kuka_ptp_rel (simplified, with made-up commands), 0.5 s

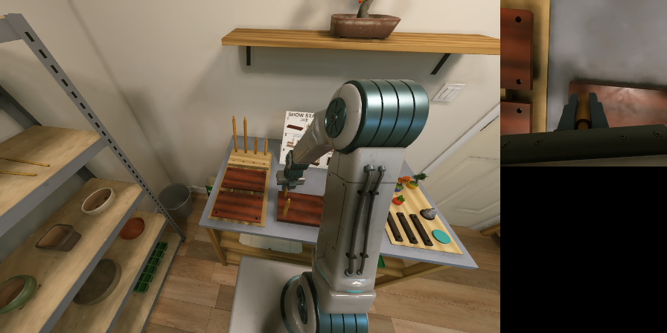R joints -9 23 0 127 0 19 -1, 484 67 88, 18 3 -98, 17 -99 0, 15. Torso joints 528. Base. Camera 3 163 720, 68 10 -73, 15 -99 0

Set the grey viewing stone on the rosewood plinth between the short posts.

PTP_REL {A1 -0.04, A2 -0.57, A3 -0.02, A4 -0.19, A5 -0.01, A6 0.78, A7 0.03}
GRIP(32.2)
